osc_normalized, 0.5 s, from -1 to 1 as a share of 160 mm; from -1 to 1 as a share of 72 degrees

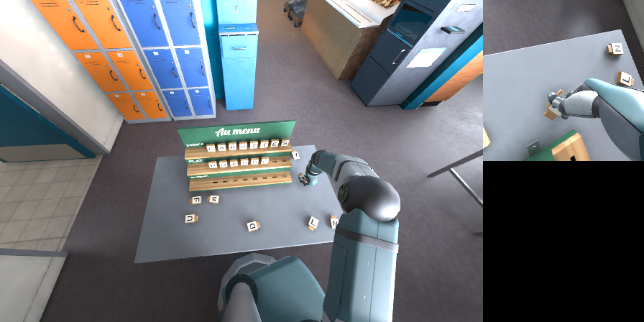R 411 504 32, -13 59 -80, 17 -78 -60, 0, tips 53 61 111, 21 43 63, 5 53 120. Base. Head 70 58. Camera -36 238 828, 18 50 -84, 94 -34 0

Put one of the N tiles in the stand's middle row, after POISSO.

[-0.002, -0.002, 0.028, 0.003, -0.001, 0.010, 1.00, 0.007, -0.001, 0.002, 0.000, 0.000, 0.000, -0.001, -0.017, -0.006, 0.000, 0.000, 0.000, 0.000, 0.000]
